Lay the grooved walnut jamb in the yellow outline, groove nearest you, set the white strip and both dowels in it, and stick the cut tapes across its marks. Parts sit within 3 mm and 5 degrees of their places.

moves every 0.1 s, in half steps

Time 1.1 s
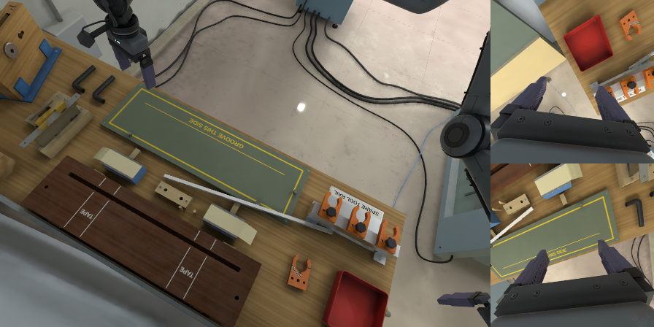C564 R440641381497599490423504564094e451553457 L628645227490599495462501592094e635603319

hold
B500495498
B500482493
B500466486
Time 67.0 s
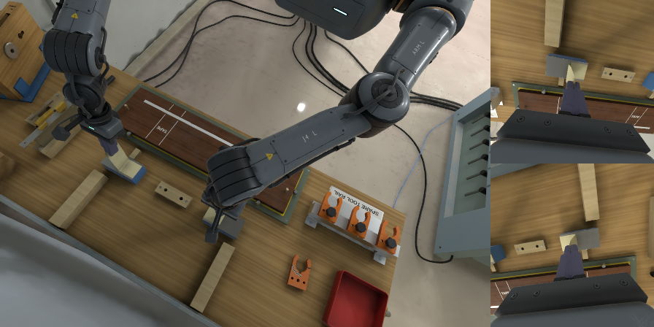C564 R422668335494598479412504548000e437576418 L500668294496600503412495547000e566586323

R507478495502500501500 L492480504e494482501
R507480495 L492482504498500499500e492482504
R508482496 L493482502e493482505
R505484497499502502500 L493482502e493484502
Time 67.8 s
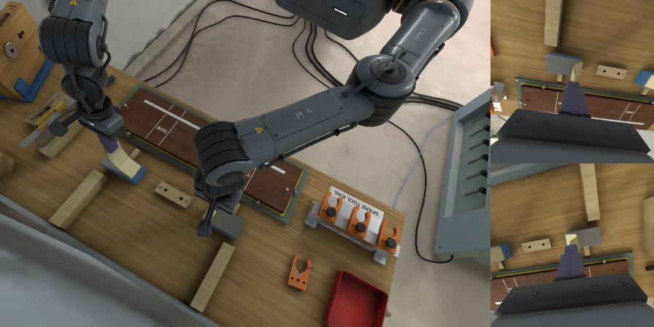C564 R425659333492598480412502548000e438572417 L497659295498600502412497547000e563578325

R507474498 L493474505e488478505
R509470495502500501500e503484497 L491470505500500497500e481474513
R509470495500500503500e504490495 L491470505500500497500e485470516
R507480498 L495480503e491482508
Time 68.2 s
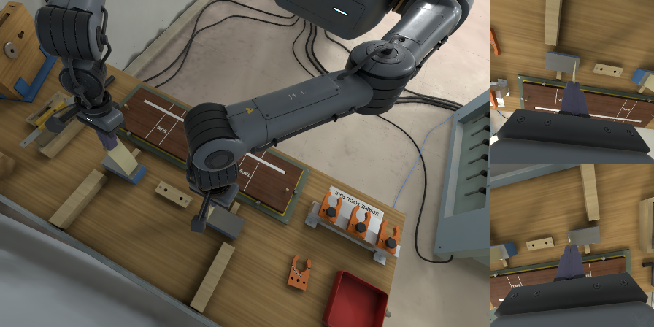C564 R427653332490598481412501548000e438569416 L495653296499600501412499547000e560573327

L498490499
hold
hold
R500502503500508500500 L503500503500492500500
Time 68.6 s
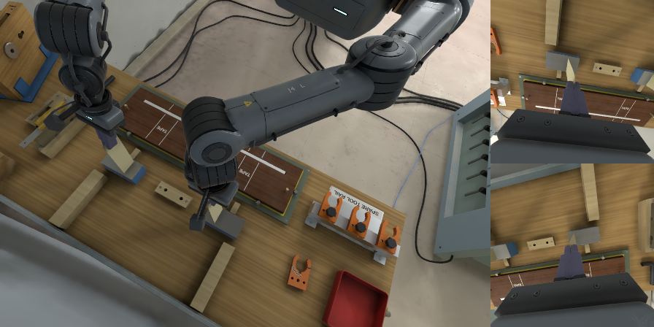C564 R427652332490598481412500548000e438568416 L495652296500600501412499547000e559572328

R501502508500518500500 L505502507499484502500e521492484
R503502513498526499500 L508504509499474502500e527488476
R504502514498532499500 L510502510500466503500e530492476
R503504518498536499500 L513502513500464503500e532492477
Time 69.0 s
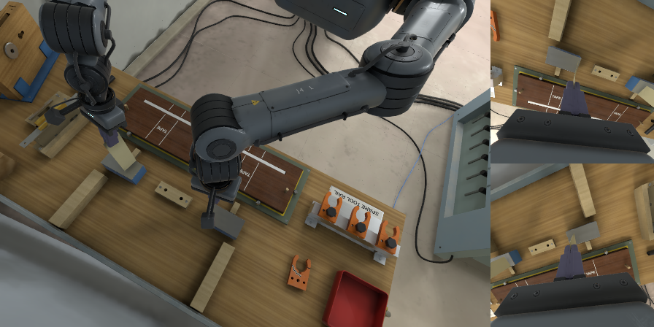C564 R428653334487598483423501563000e438569418 L496652298498600500405498530000e564570323

R503502515497536500500 L511502512499464502500e525490482
R504506517497536500500 L510504513499464502500e523490485
R504502517498536499500 L509502515500464503500e521488487
R504502517498536499500e499496504 L511504512500464503500e521488487
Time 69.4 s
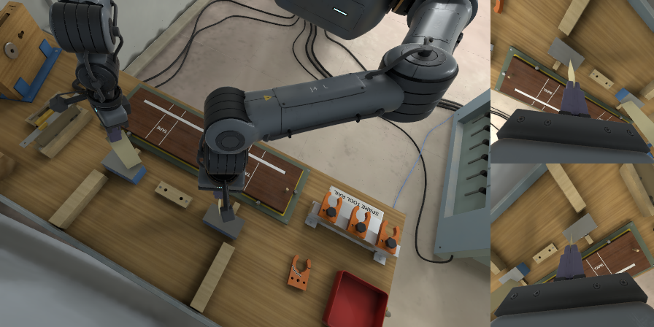C564 R428653338483597485443503582000e437570419 L499653301497600499400497503000e570568320

R503502515497536500500e499490504 L511504512500464503500e520488488
R503504518497536500500e500492503 L511504512500464503500e520490488
R504504517497536497500e500490500 L510502513500464503500e516486493
R504504517498536499500e501486498 L511502512499462502500e515486494
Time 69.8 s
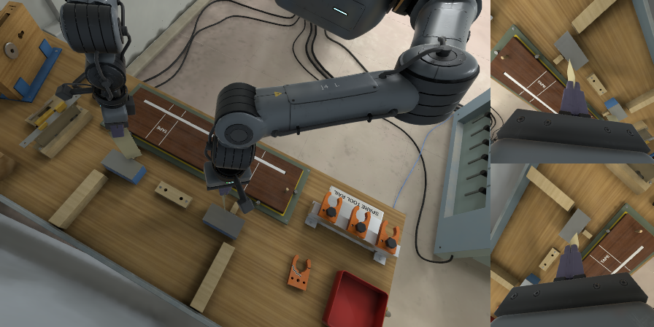C564 R429654342480597488468505595000e436568420 L501654304495600497403495475000e574565317

R503502515498536499500e503484497 L511502512499464502500e511486496
R504502517498536499500e503482497 L511502512500464503500e511488496
R504502517497536500500e504482498 L511504512500464503500e512490495
R504504517497536500500e503484497 L511504512499464502500e511496496
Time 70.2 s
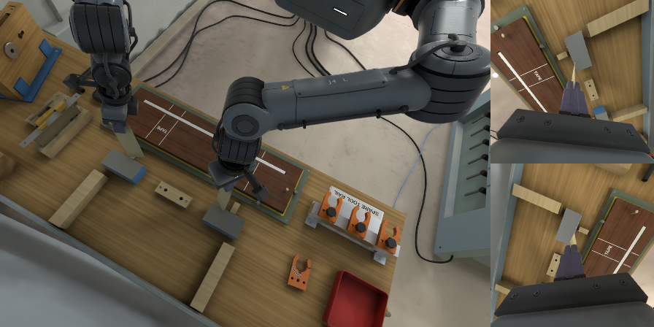C564 R430654345477597492495507600000e437564420 L503654306494600495414493450000e577563316

R504504517498536499500e504490495 L511502512499464502500
R504502517498536499500e504490495 L510502513500464503500
R506504518497536497500e501488498 L511504512500464503500e511498496
R506502518496536499500 L513504513500464503500e507490498
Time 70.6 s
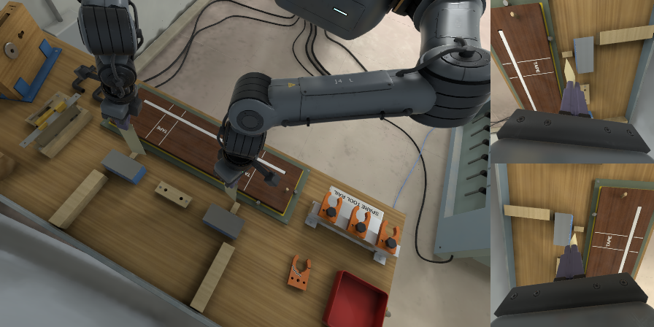C564 R431655349477597496523509597000e438562419 L506655309494600493431491428000e579563315

R506504518497536500500 L511506515499464502500e508498496
R508514519493532502500e490522515 L513514516493468505500e515508491
R509526523486526504500e482526532 L515526520487474510500e515512491
R513540531480516509500 L516536528480484512500e515516491
